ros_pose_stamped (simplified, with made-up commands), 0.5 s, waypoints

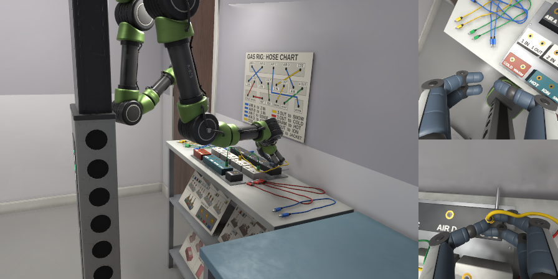R 619 -21 896, 53 15 -83, 18 -98 -6, 0, tips 0 -6 127, 12 14 133, -12 -2 127. L 357 340 1060, 11 33 -94, 48 -84 -24, 16, tips 0 17 129, 12 -16 131, -12 -16 130. Base. Camera -215 -1118 1334, 41 88 -24, 91 -42 3
right_pose: {position: {x: 0.6188, y: -0.0209, z: 0.8957}, orientation: {x: -0.954, y: -0.080, z: -0.285, w: 0.054}}
right_gripper: {position: 0.0000}
right_thumb: {thumb_x: 0.0000, thumb_y: -0.0062, thumb_z: 0.1273}
right_index: {index_x: 0.0115, index_y: 0.0137, index_z: 0.1327}
right_middle: {middle_x: -0.0115, middle_y: -0.0021, middle_z: 0.1266}
left_pose: {position: {x: 0.3568, y: 0.3399, z: 1.0601}, orientation: {x: -0.955, y: -0.239, z: -0.093, w: 0.148}}
left_gripper: {position: 0.0158}
left_thumb: {thumb_x: 0.0000, thumb_y: 0.0171, thumb_z: 0.1293}
left_index: {index_x: 0.0115, index_y: -0.0158, index_z: 0.1305}
left_middle: {middle_x: -0.0115, middle_y: -0.0159, middle_z: 0.1305}
base: {forward: 0.0000, left: 0.0000, turn_left: 0.000}

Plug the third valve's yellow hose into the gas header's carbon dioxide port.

right_pose: {position: {x: 0.6172, y: -0.0246, z: 0.8824}, orientation: {x: -0.955, y: -0.079, z: -0.281, w: 0.053}}
right_thumb: {thumb_x: 0.0000, thumb_y: 0.0100, thumb_z: 0.1145}
right_index: {index_x: 0.0115, index_y: -0.0076, index_z: 0.1198}
right_middle: {middle_x: -0.0115, middle_y: -0.0087, middle_z: 0.1219}
left_pose: {position: {x: 0.3575, y: 0.3396, z: 1.0600}, orientation: {x: -0.955, y: -0.238, z: -0.093, w: 0.148}}
left_thumb: {thumb_x: 0.0000, thumb_y: 0.0170, thumb_z: 0.1294}
left_index: {index_x: 0.0115, index_y: -0.0166, index_z: 0.1303}
left_middle: {middle_x: -0.0115, middle_y: -0.0158, middle_z: 0.1305}
